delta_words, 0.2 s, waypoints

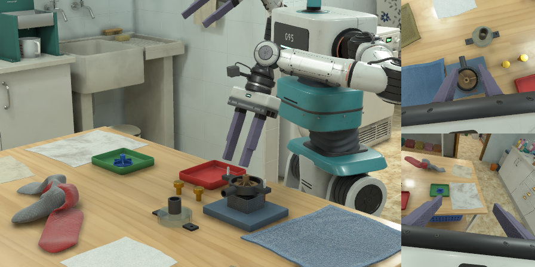R -17 274 2242, -75 54 -38, -51 -10 86, 128. L 82 518 1513, -31 92 -24, -61 0 79, 50. Base. Camera 668, 0 29 96, 100 1 0

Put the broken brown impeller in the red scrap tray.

R right 0 L right 21 up 5 away 4 tipright 1 B500500500
